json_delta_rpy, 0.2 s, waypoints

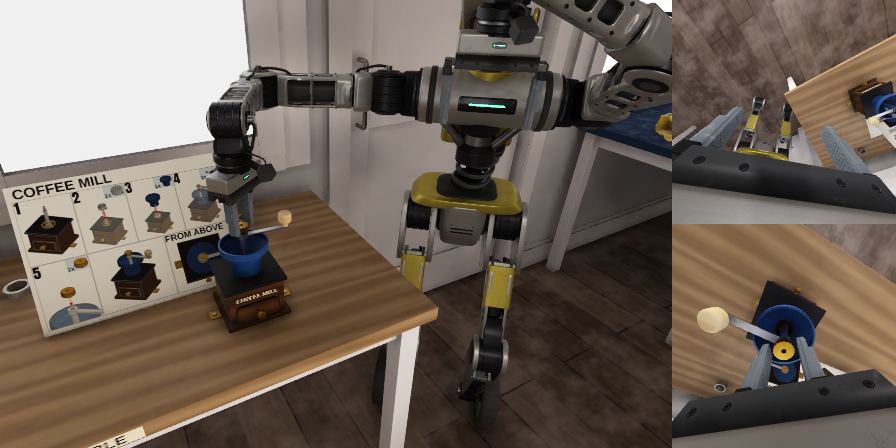R 418 -447 203, 0 0 -100, 99 -17 0, 35. L 403 -26 441, 0 0 -100, 0 -100 0, 110. Base. Camera 1094 -90 637, -84 -20 -50, -24 97 0

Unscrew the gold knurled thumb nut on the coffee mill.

{"right": {"position": {"x": -0.3, "y": -0.2, "z": -0.3}, "rotation": {"roll": 0.0, "pitch": 0.0, "yaw": -28.0}, "grip": 0.33}, "left": {"position": {"x": -0.9, "y": -0.7, "z": 0.1}}, "base": {"forward": -0.6, "left": 0.0, "turn_left": 0.0}}
